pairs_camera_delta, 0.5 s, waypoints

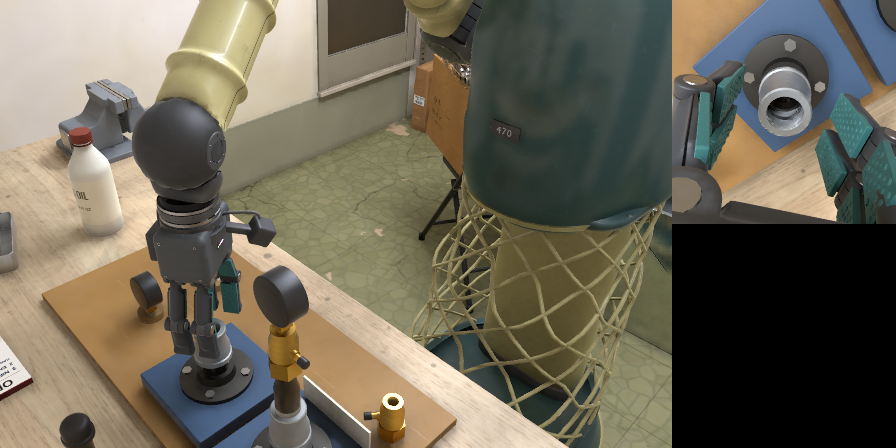R -150 114 710, 0 83 56, -19 55 -81, 65. Base. Camera 620, 0 -83 -56

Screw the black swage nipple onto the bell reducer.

position x=-20 y=-75 z=+58 rotation rx=+0.1 ry=-49.7 rz=-34.0 | base forward=+0 left=+0 turn_left=+0.0
